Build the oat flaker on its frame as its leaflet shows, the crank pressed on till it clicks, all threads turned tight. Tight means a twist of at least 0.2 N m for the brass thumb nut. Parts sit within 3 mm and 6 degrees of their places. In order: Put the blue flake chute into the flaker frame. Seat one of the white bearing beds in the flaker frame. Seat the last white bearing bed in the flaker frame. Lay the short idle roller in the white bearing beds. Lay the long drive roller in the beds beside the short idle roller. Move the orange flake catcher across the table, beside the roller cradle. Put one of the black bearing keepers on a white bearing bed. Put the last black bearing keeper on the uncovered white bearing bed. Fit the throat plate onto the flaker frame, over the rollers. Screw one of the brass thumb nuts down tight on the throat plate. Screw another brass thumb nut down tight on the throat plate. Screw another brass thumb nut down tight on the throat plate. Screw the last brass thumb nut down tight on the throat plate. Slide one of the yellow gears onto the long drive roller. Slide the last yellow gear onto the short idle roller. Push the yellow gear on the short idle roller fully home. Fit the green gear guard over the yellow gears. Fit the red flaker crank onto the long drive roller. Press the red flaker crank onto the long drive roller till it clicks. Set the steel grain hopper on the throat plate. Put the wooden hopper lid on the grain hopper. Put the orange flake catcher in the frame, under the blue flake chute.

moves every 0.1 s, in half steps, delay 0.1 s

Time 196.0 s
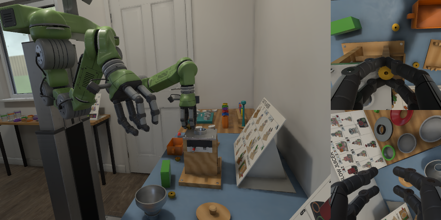C512 R485534369543581460441559555024t518480646i518520647m482520646r482480647e412529437 L522568469500600500544500590000t519503645i518494646m482496645r482504645e462521516

L499496502499624498500
L499496502500624500500
L499496502500624500500
L499498502499622498500
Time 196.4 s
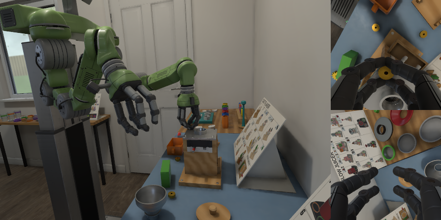C512 R484534369543581460441559555024t518480646i518520647m482520646r482480647e412529437 L521568469500600500597500523000t519503645i518494646m482496645r482504645e461517517

L498498501499624498500e500496500
L498496501500624500500
Re501500498 L498496501500624500500e503504497
L498496501500624500500
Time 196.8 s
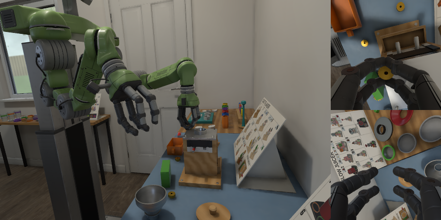C512 R484534369543581460441559555024t518480646i518520647m482520646r482480647e413529437 L521568469500600500580500439000t519503645i518494646m482496645r482504645e461515517

L498498501499624498500
L498496501499624498500
L498496501500624500500
L498498501500624500500
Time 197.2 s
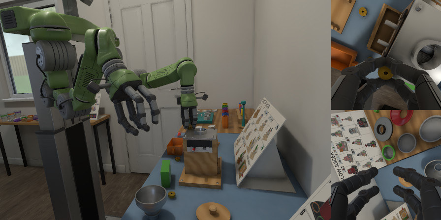C512 R485534369543581460441559555024t518480646i518520647m482520646r482480647e413529437 L521568469500600500503500400000t519503645i518494646m482495645r482504645e461513517

L498498501500624500500
L498496501500616500500t500468475i500545460r500456462
L498496501500576500500t500478484i500534474m500533475r500467476
Lt500502497i500506494m500505495r500495495
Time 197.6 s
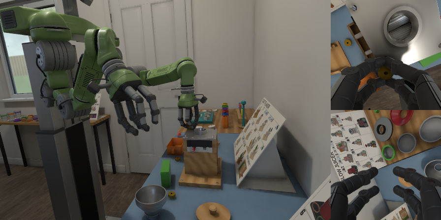C512 R485534369543581460441559555024t518480646i518520647m482520646r482480647e413529437 L522568469500600500426500433000t519503645i518494646m482495645r482504645e461509517

L498498501498480501500t499520501i500483500m500482501r500518501
L498498501498444501500t499521502i500480502m500480502r500521502
L499498502500426500500m500481502
L497500503500422500500t500507501m500490501
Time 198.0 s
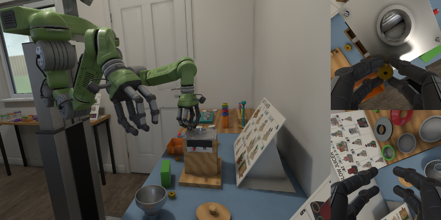C512 R484534369543581460441559555024t518480646i518520647m482520646r482480647e413529437 L522568469500600499429500430018t518518646i518484645m482484646r482516645e461510517

L499500502500424500500
L499498502500424500500m500499500
L499498504500426500500
L497498503500426500500
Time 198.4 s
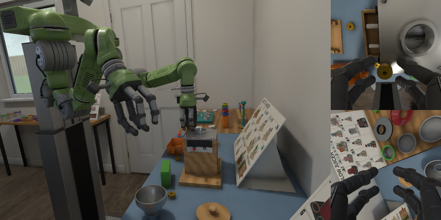C512 R484534369543581460441559555024t518480646i518520647m482520646r482480647e413529437 L521568469500600500476500403034t518525647i518475647m482474647r482525647e461513517

L492500500500424500500
L487500499500424500500
L486500495500426500500
L487498491500426500500t500497500i500503500m500503500r500497500
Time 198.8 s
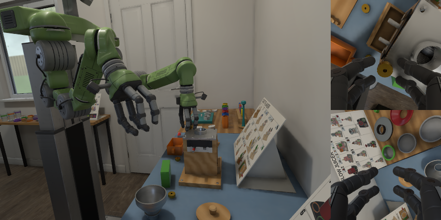C512 R485534369543581460441559555024t518480646i518520647m482520646r482480647e413529437 L520568469500600500529500404035t518525647i518475647m482474647r482525647e460516517

L493498487500426500500t500495500i500505500m500505500r500495500
L494498487500430500500t500495500i500505500r500495500
L496498493500456500500t500495500i500505500m500505500r500495500
L496500499500482500500t500496500i500505500m500505500r500495500
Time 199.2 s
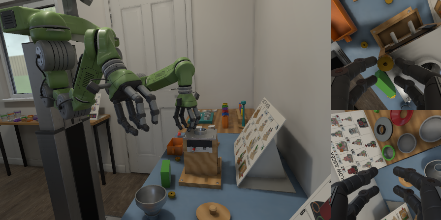C512 R484534369543581460441559555024t518480646i518520647m482520646r482480647e413529437 L519568466500600500574500432026t518521647i518478647m482478647r482522647e461519515

Lt500489496i500516494m500515494r500485494
Lt500476488i500535481m500533482r500467482
Lt500468482i500544472m500539474r500461474
Lt500473485i500537478m500523486r500477485
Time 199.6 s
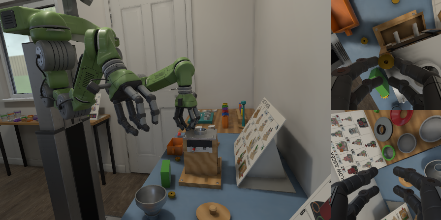C512 R485534369543581460441559555024t518480646i518520647m482520646r482480647e413529437 L519568466500600500579500438020t518518646i518482646m482494641r482506641e460520515

Lt501478490i500532484m500516492r500483492
Lt501480491i500529486m500514494r500486493
L498498507500520500500t500481492m500513494r500487494
L495498512500554500500t500482492i500527487m500512494r500488494
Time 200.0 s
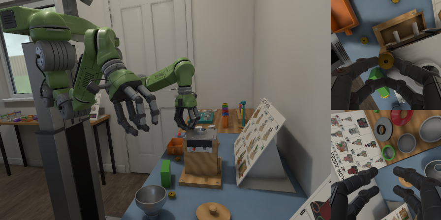C512 R484534369543581460441559555024t518480646i518520647m482520646r482480647e412529437 L518568465500600500579500438019t518517646i518482646m482494641r482505641e460520515

L493498514500582500500t500483493i500525489m500511495r500489495
L491498515500592500500t500484494i500523490m500509496r500491496
L494498516500592500500t500485494i500522490m500508496r500492496
L496498518500592500500t500486494i500521491m500507497r500493496
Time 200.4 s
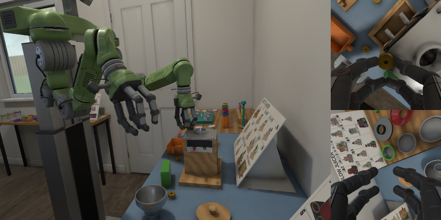C512 R484534369543581460441559555024t518480646i518520647m482520646r482480647e413529437 L517568468500600500540500408019t518517646i518482646m482494642r482505642e459518517

L500498516500592500500t500487494i500519492m500505497r500494497e496494509
L502498516500592500500t500488495i500518493m500504498r500495498e498498509
L504498515500592500500r500496498e502502506
L506498515500592500500t500486494i500520492m500507497r500493497e502498506
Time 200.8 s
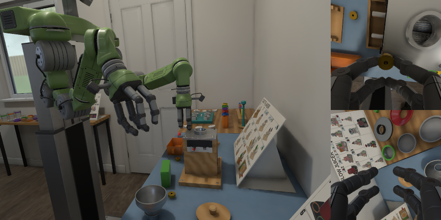C512 R484534369543581460441559555024t518480646i518520647m482520646r482480647e413529437 L517568471500600500475500403020t519517646i518482646m482494642r482506642e458516519

L507498513500590500500i500521491m500508496r500492496e503498505
L509498512500590500500t500485494i500522491e505498503
L505498505500548500500t500492497i500511496m500504498r500496498e504500501
L495498497500472500500t499500500i500500501m500500501r500501500
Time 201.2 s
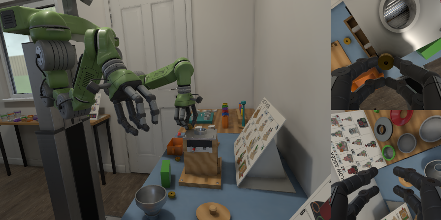C512 R484534369543581460441559555024t518480646i518520647m482520646r482480647e413529437 L519568473500600500422500438019t519518646i518482646m482494641r482506642e458516520

L490498492500412500500t500501500i500499500m500499500
L489498489500390500500t500501500i500498500m500498500r500502500
L490498486500388500500t500501499i500498499m500498499r500502500
L494500485500388500500t500502499i500498499m500497500r500503500
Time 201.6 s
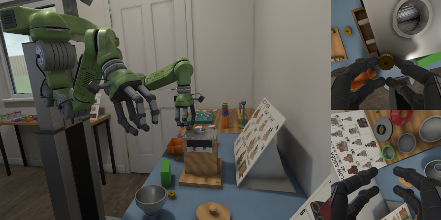C512 R485534369543581460441559555024t518480646i518520647m482520646r482480647e413529437 L518568471500600500455500411024t518520646i518480647m482492642r482508642e458519519

L498500486499388498500t500504500i500496500m500496501r500504501
L500498485498388499500t500502500i500497500m500497501r500503500
L501498489498412501500i500499500m500493502r500508502
L501498496500456500500t500501500m500491503r500509503
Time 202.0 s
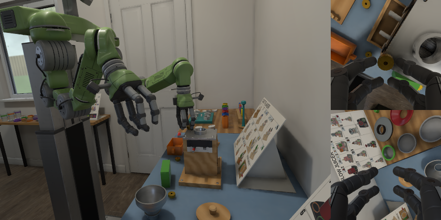C512 R485534369543581460441559555024t518480646i518520647m482520646r482480647e413529437 L517568468500600500533500406030t518523646i518477646m482489642r482511642e459523516

L499500502500488500500m500490503r500510503
Lt500501501i500500501m500492503
Lr500505502
Lt500496500i500504500m500503501r500498501
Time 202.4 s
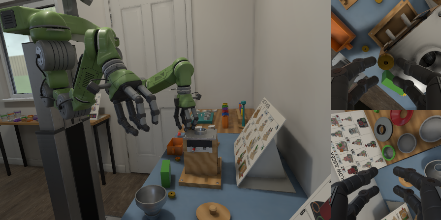C512 R485534369543581460441559555024t518480646i518520647m482520646r482480647e413529437 L518568467500600500551500414031t518524646i518476646m482479646r482521645e460524516

Lt500495500i500505500
L499498504t500490500i500510500m500510500r500491500
Lt500496500i500505500m500505500r500495500
Lt500501500i500500499m500505500r500495500
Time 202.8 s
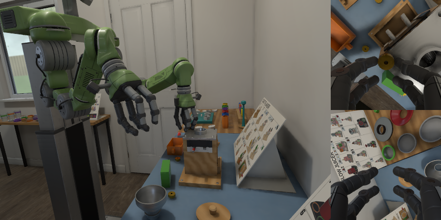C512 R484534369543581460441559555024t518480646i518520647m482520646r482480647e412529437 L518568467500600500551500414023t518519647i518480647m482482647r482519646e460524516

Lt500497499i500504499m500501500r500499500
Lt500483494i500523491m500519492r500482492
Lt500470486i500539479m500535479r500466480
Lt500463478i500548467m500541469r500459470
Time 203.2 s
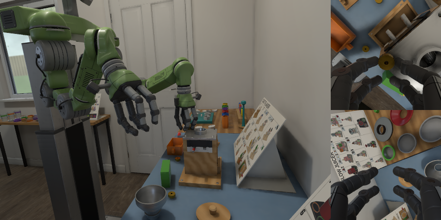C512 R484534369543581460441559555024t518480646i518520647m482520646r482480647e412529437 L518568467500600500551500414021t518519647i518482647m482489646r482512645e460524516

Lm500534473r500466474
L497498503500504500500t500464478m500534474r500466475
L497498505500512500500
L496498507500524500500
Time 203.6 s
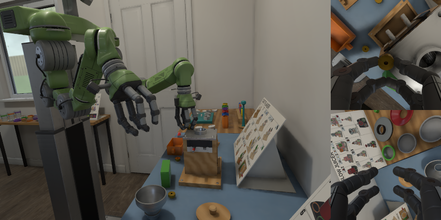C512 R485534369543581460441559555024t518480646i518520647m482520646r482480647e413529437 L518568467500600500550500414018t519517646i518483646m482496642r482505642e460524516

L494498510500536500500
L494498510500546500500
L497498511500548500500
L497498511499550498500
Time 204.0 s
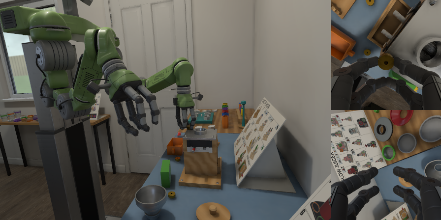C512 R485534369543581460441559555024t518480646i518520647m482520646r482480647e412529437 L517568468500600500529500404018t519517646i518483646m482496642r482505642e459523517

L497498511499550498500
L499498511500550500500
L499498511500548500500
L499498511500548500500
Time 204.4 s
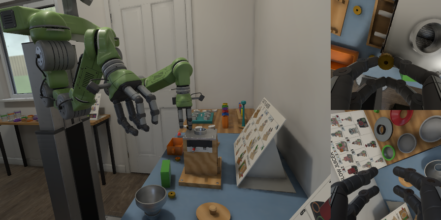C512 R484534369543581460441559555024t518480646i518520647m482520646r482480647e412529437 L517568470500600500494500400018t520517646i518482646m482496642r482505642e458522518

L497498511500548500500
L494498510500540500500
hold
L493498506
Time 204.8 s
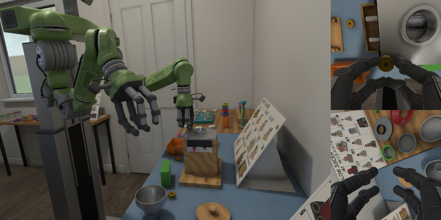C512 R485534369543581460440559555024t518480646i518520647m482520646r482480647e412529437 L518568471501600500463500407017t520516646i518483646m482496642r482505642e458520519

hold
Lt497465479i501547467
L494498508500514500500i501547467
L496498509500536500500i502547467
L497498511500540500500i502547467
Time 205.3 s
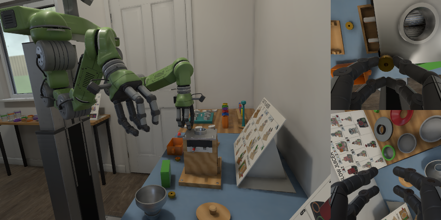C512 R485534369543581460440559555024t518480646i518520647m482520646r482480647e412529437 L518568471501600500458500409017t520516646i518483646m482496642r482505642e458520519

L494498510499524502500i502547467
hold
hold
L486498510500500500500
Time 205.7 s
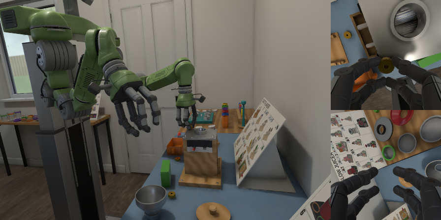C512 R485534369542581460440558555024t518480646i518520647m482520646r482480647e412529437 L519568471500600500442500418014t520515646i518485646m482496642r482505642e458519519

hold
hold
Lt499481492i500526488m500519489r500481490
Lt500501500i500501500m500501500r500499500
Li500499500m500499500r500501500
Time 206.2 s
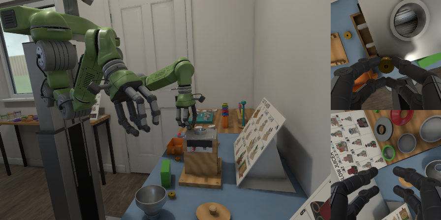C512 R485534369542581460440559555024t518480646i518520647m482520646r482480647e412529437 L519568471501600500442500419015t520516646i518485646m482496642r482505642e458519520

Lt499501500m500499500
Lt499500499i500500499m500499499r500501499
Lt500500499i500500499m500498499r500502499
L502500499t500503499i500497500m500490502r500508502
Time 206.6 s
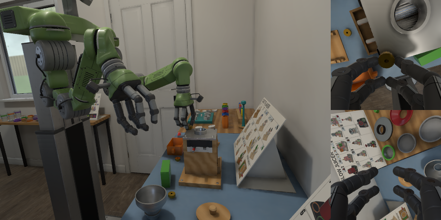C512 R484534370543581460441559555024t518480646i518520647m482520646r482480647e412529437 L517568473500600500442500418023t520520647i518481647m482493643r482508643e457519520

Lt499503500i500496500m500488503r500510503
Lt499503500m500489503r500510503
Lt499500500i500499500m500493502r500507502
L497492503t500502500i500497500m500493501r500508501
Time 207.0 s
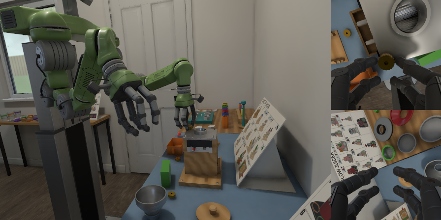C512 R485534369543581460440559555024t518480646i518520647m482520646r482480647e413529437 L518568472500600500442500418029t519523646i518478647m482483645r482517645e458519520

L497484503m500494501r500506501
L499472502
L499458502
L501456502
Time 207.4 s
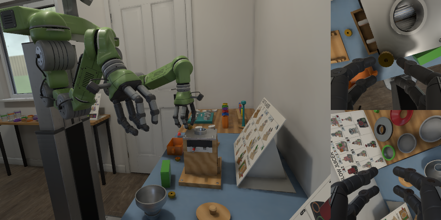C512 R484534369543581460441559555024t518480646i518520647m482520646r482480647e412529437 L518565472500600500442500418033t519525646i518475647m482476647r482524646e458517520

L499464502
L499478502r500501500
hold
hold
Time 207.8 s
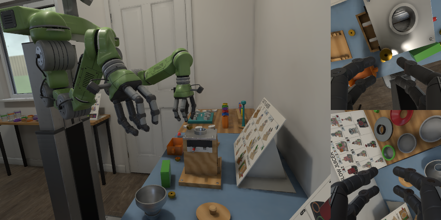C512 R485534369543581460441559555024t518480646i518520647m482520646r482480647e413529437 L518558472500600500442500418034t519525646i518475647m482475647r482524646e458513519

L497500503
hold
R500502506501500502500t500502500i500499500m500498500r500501500 L498498509499496498500t500506500i500494500m500494500r500506500
R501512512501498504500t500507498i500489497m500490497r500511497 L501494518501490498500t500512500i500489500m500488500r500511500
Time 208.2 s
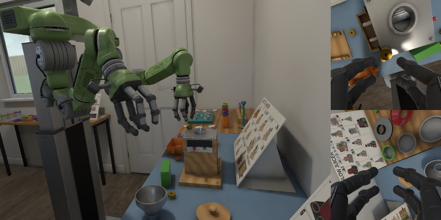C512 R485534369542581460440559555024t518480646i518520647m482520646r482480647e413529437 L518558472500600500442500418034t519525646i518475647m482475647r482525646e458513519

R505528526503494510500t500502500i500497500m500498500r500502500e507514502 L506490540500476494500t500516500i500484500m500484500r500516500e499496504
R509546541506488515500t500504499i500493498m500494498r500507498 L511486563501460489500t500517500i500482500m500482500r500518500
R515566556508484521500t500513495i500481492m500481492r500518492 L515482587500446485500t500517500i500481500m500481500r500519500
R518582568511482526500t500502499i500496499m500497499r500504499 L517476603497434482500t500516500i500483500m500483500r500517500
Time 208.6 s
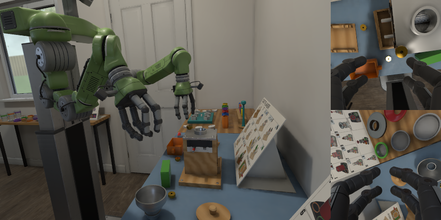C512 R486542375538586465433552553012t518485645i518513645m482514645r482487645e413531438 L520556482506600501461503408071t519544647i518457647m482457647r482543647e456514523

R519590573512480530500t500496502i500507503m500506503r500494503 L519474613497428480500
R522594575514476529500 L522474614495426481500
R521596573515476527500 L522474614492426479500
R521596571517476526500m500502501 L522476614491426480500
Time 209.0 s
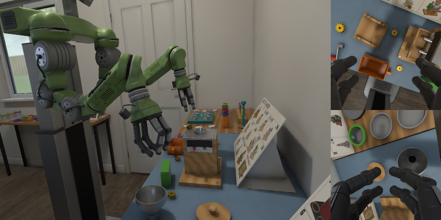C512 R490561390524594477416532545014t518485646i518514646m482515646r482486646e415533441 L525550504519598503511501401097t519557647i518444647m482444647r482556647e450520533

R521596573517476526500i500501500 L520476615488426478500
R521594573519476524500 L520474615486426477500
R518594570518478520500 L522474614483428475500
R516594562517480518500 L522476614481430476500
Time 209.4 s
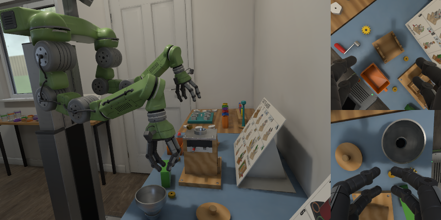C512 R495582405508599492406510533016t518484647i518516647m482516647r482484647e420535442 L530545527532595506559485420098t519557647i518443647m482443647r482557647e447526541

R512584546514484513500 L520476615477430477500
R506568523 L519474613475430476500
R500544506502498499500 L521474612474432474500
L519474613473434474500
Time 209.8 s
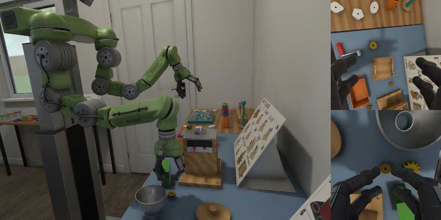C512 R497598414499600500403499524016t518484647i518516647m482516647r482484647e425539442 L535540551544589509584462462098t519557647i518443647m482443647r482557647e447533547

L518476607471440475500
R498498501 L515478595473448476500
L513482573478458481500
L508488547486472487500
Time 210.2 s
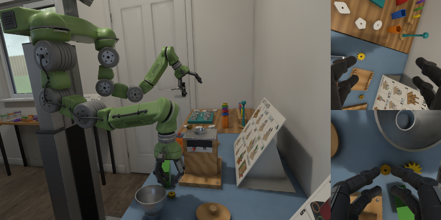C512 R497599414500600500403500524016t518484647i518516647m482516647r482484647e425540442 L539535572555583511583444507098t519557647i518443647m482443647r482557647e451538554

L503492526492484494500
hold
hold
Re504520499 Le521524503
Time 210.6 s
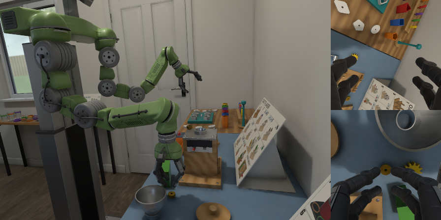C512 R497599414500600500403500524016t518484647i518516647m482516647r482484647e425540442 L540534577557581513579442519098t519557647i518443647m482443647r482557647e452539557

hold
hold
hold
L498498501
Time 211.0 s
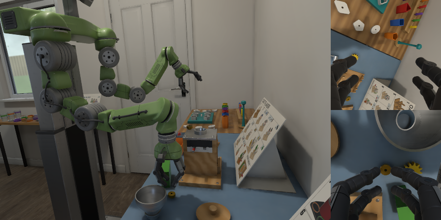C512 R497599414500600500403500524016t518484647i518516647m482516647r482484647e425542442 L540534577557581513579442518098t519557647i518443647m482443647r482557647e453539557

Le516518506
R498498501 Le516518506
Le511512501
hold
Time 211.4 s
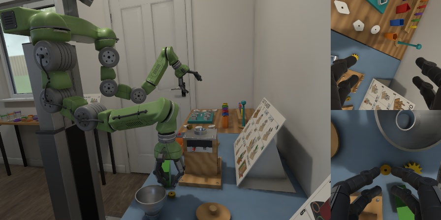C512 R497599414500600500403500524016t518484647i518516647m482516647r482484647e425542442 L540534577557581513579442518098t519557647i518443647m482443647r482557647e454541557

hold
hold
R498518499
R498540499
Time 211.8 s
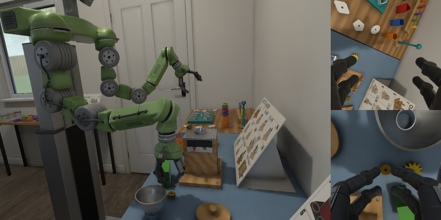C512 R497599414500600500403500524016t518484647i518516647m482516647r482484647e425542442 L540534577557581513579442518098t519557647i518443647m482443647r482557647e455541557

R498552499
R498550499t500503500i500497500m500497500r500503500
R498538499t500505500i500495500m500495500r500505500
R498524501i500495500m500495500r500505500
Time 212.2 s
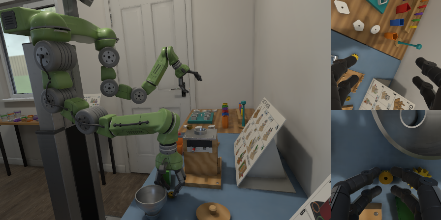C512 R497610413500600500403500524014t518485647i518515647m482515647r482485647e425546442 L540534577557581513579442518098t519557647i518443647m482443647r482557647e455541557

R498510501t500505500i500495500m500495500r500506500
Rt500505500i500495500m500494500r500506500
Rt500505500i500495500m500494500r500506500
Rt500505500i500494500m500494500r500505500
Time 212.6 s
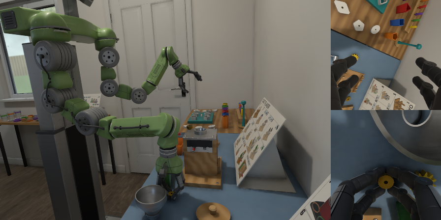C512 R497612413500600500403500524002t518492647i518509647m482509647r482492647e425547442 L540534577557581513579442518098t519557647i518443647m482443647r482557647e455541557

R498500501t500503499i500494498m500494498r500506498
Rt500507497i500489495m500489495r500511495
Rt500507497m500489495r500511495
Rt500507497
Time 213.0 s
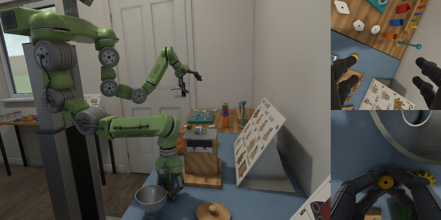C512 R497612413500600500403500524000t519494647i518506647m482506647r482494647e425547442 L540534577557581513579442518098t519557647i518443647m482443647r482557647e455541557

R498496501
R498480499
R500460500500498500500
R508436506500486500500
